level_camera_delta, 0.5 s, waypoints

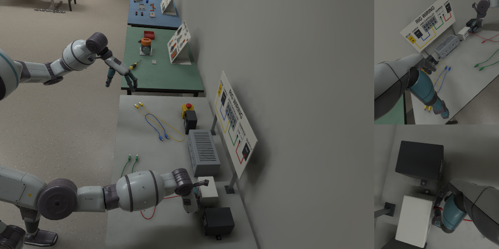R 191 1049 678, 35 62 70, 4 74 -67, 0, tips 24 43 133, 31 71 136, 9 56 79. L -264 780 1163, 0 100 0, -100 0 9, 119, tips 21 14 152, 30 -130 154, 6 -130 154. Base. Camera 1885, 9 65 75, 99 -14 0

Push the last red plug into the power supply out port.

R500500500500500500509t501495501i496509499m500499511 L500500500 B500500500
